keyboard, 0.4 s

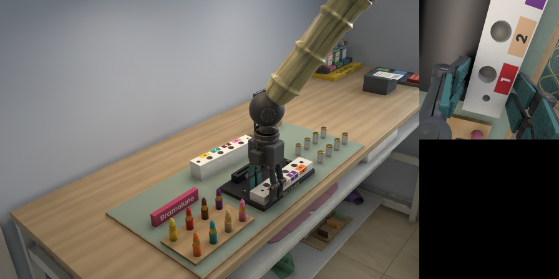R 122 609 922, 0 100 0, 73 0 -69, 58. Base. Camera 1519, -2 44 90, 100 5 0

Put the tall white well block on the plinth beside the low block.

> r13 w1
